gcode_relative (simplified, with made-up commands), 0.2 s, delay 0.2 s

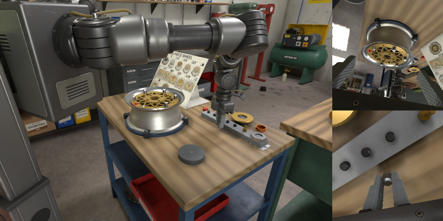R 509 -474 36, 0 0 -100, -75 -67 0, 16. L 536 109 306, -21 -60 -77, 94 -33 0, 110. Base. Camera -295 -621 477, 80 42 -43, 46 -89 -1

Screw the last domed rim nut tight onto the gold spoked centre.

T1 G91 G1 X-8.1 Y17.1 Z19.4 A0.0 B-0.2 C13.8 S0.0
